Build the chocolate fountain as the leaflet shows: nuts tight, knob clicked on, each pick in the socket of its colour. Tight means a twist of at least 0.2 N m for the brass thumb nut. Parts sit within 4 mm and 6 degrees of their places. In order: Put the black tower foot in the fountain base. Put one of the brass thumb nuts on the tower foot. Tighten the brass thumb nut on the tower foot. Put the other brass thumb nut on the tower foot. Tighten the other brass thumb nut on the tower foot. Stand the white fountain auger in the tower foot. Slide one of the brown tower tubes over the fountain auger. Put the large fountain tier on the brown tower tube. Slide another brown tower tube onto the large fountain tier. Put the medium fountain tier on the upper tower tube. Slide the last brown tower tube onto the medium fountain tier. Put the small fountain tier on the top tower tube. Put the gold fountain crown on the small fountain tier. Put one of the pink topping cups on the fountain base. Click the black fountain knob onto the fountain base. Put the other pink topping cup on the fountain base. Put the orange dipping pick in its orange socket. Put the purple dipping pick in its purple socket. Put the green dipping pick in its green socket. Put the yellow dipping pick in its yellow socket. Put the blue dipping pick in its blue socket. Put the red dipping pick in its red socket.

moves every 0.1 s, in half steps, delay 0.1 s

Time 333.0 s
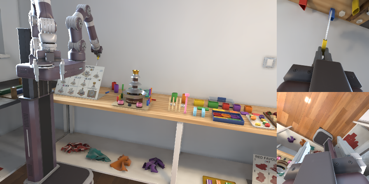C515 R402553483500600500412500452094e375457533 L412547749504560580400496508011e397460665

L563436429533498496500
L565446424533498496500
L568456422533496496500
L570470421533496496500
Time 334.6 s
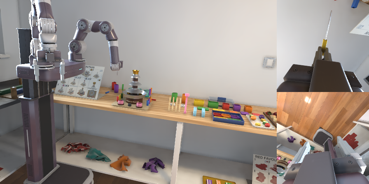C515 R402553483500600500412500452094e375458533 L462556685498499600400500498011e444488632

L531604462
L523602471
L515594480
L507580489
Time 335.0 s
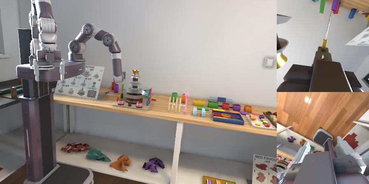C515 R402553483500600500412500452094e375457533 L468576678498499600400500498011e451509625

Re500498500 L503564497e497562497
L500544500
L498526501
L500512500
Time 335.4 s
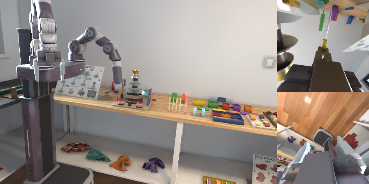C515 R402554483500600500412500452094e375457533 L468588677499499600400500499011e452522624

hold
hold
hold
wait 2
L497500503
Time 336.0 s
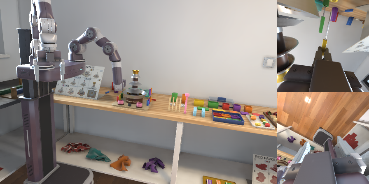C515 R402553483500600500412500452094e375457533 L469589677499500600400500499011e452523624

L495500504
L495500504
hold
hold
L498502501
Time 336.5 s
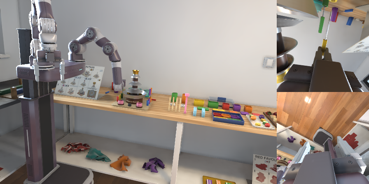C515 R402553483500600500412500452094e375457533 L468589677499500600400500499011e452524624

L498506501
L498510501
L498510501
L497510503
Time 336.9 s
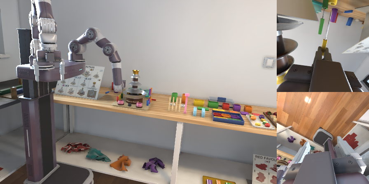C515 R402553483500600500412500452094e375457533 L468591677499500600400500499011e452525624

L497510503
L498512501
L498512501
L498510501
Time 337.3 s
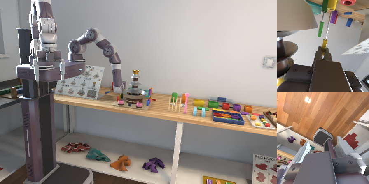C515 R402553483500600500412500452094e375457533 L468593677499500600400500499011e453527624

L498510501
Re500498500 L498512501e491512502
L496512501
L496510501
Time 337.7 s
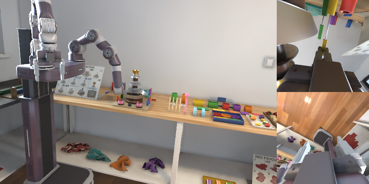C515 R402553483500600500412500452094e375456532 L469596678499499600400500499011e452530624

L497494500
hold
hold
L498500501
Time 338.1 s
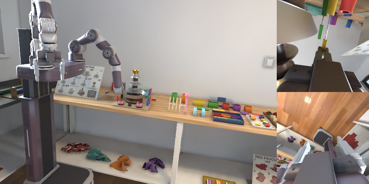C515 R402553483500600500412500452094e375456532 L468595677499499600400501499011e452530625

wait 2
L497502500
L496506498497500500500
L496510498496500501500
L497512497
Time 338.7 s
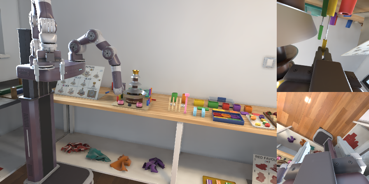C515 R402553483500600500412500452094e375456532 L469596678499500600400501499011e452531625

L497512497
L496512498
L496512498
L496512498
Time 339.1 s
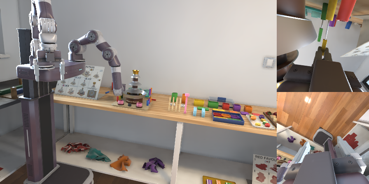C515 R402553483500600500412500452094e375456532 L469598677499500600400500499011e452533624

L497512500
L497512500
L497512500
L496512498
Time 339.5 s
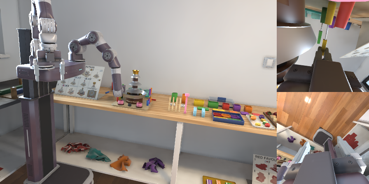C515 R402553483500600500412500452094e375456532 L469601677499500600400500499011e452535624

L496512498
L496512498
L497512500
L497512500
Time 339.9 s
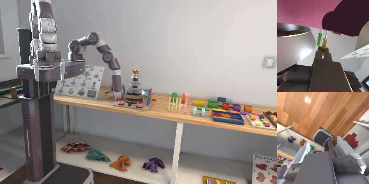C515 R402553483500600500412500452094e375456532 L469603677499500600400501499011e451538624

L497512500
L498498501498500501500
hold
L498500501
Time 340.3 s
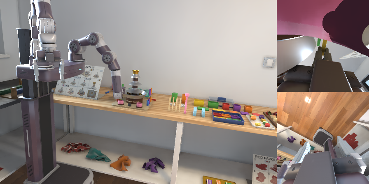C515 R402554482500600500412500452094e375456532 L469604677500500600400501500011e451539624

hold
hold
hold
L496488498497498503500
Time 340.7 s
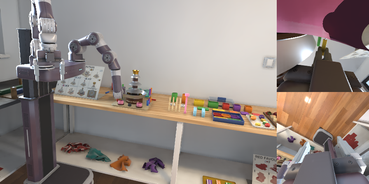C515 R402553483500600500412500452094e375456532 L469604677500500600400500500011e451538624

L494476499
L496468501
L497466500500500500500
L497466500
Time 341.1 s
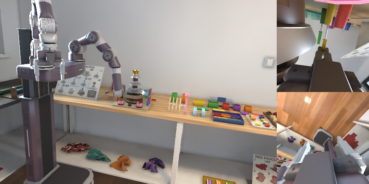C515 R402553483500600500412500452094e375456532 L469600677499502600400500499011e451534624

L497468500
L498470501
L498472501
L498480501
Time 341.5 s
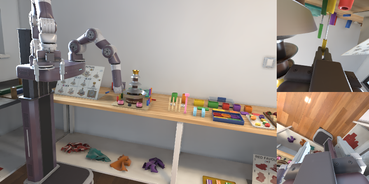C515 R402553483500600500412500452094e375456532 L468594677499502600400500499011e451527624

hold
hold
hold
hold
hold
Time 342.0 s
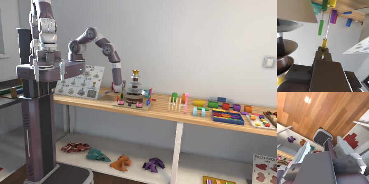C515 R402553483500600500412500452094e375456532 L468591677499501600400500499011e451525624

L499502506
L500502510502500499500
L500504513
L500504513
L499506511
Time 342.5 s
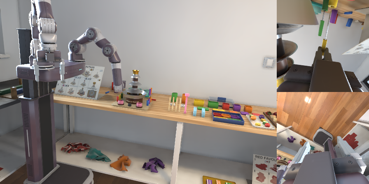C515 R402553483500600500412500452094e375456532 L469592679499500600400500499011e451526625

L499506508
L499508508
L499508506
L498510501
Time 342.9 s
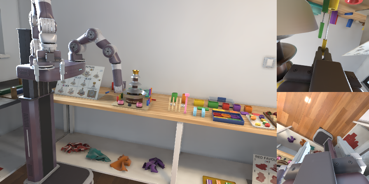C515 R402553483500600500412500452094e375456532 L469594680499500600400500499011e452528627

L498510501
L498510501
L498512501
L497512500
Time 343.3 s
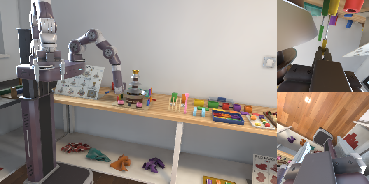C515 R402553483500600500412500452094e375456532 L469596681499500600400500499011e452530627

L497510500
L497510503
L497510503
L498510501
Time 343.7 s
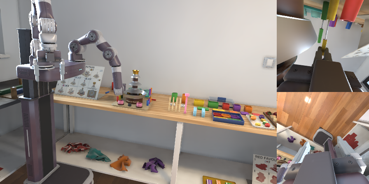C515 R402553483500600500412500452094e375456532 L469599680499500600400500499011e452533627

L498512501
L498512501
L498510501
L498510501
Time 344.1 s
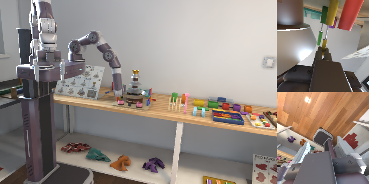C515 R402553483500600500412500452094e375456532 L469601681499500600400500499011e452535627

L498510501
L496512501
L497510500
L498510501
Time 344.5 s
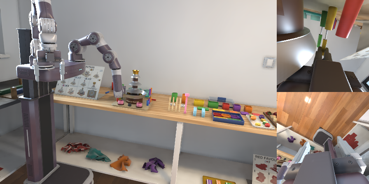C515 R402553483500600500412500452094e375456532 L469603681499500600400500499011e452538627

L498498501
hold
hold
hold
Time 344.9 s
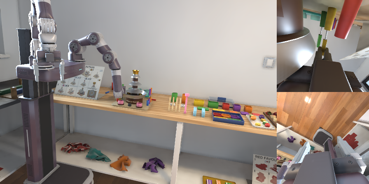C515 R402554482500600500412500452094e375456532 L469604680499500600400500499011e452538627

L498498501500500500500
hold
L498498501500500500513
hold
